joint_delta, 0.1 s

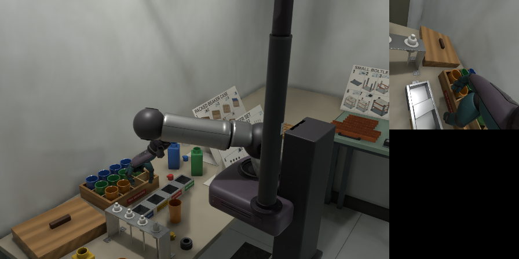R joints -43 79 -62 103 -56 -71 65, 556 75 129, 0 0 -100, 73 68 0, 56, tips 15 11 124, 24 82 126, 6 82 125, -10 40 66, -21 39 60. Torso joints 879. Base. Camera -519 1003 1026, 59 -69 -43, -76 -65 0

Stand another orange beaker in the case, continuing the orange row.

R468482504638536462425501t500499500i500500500m500500500r500500500l500500500 B500500500
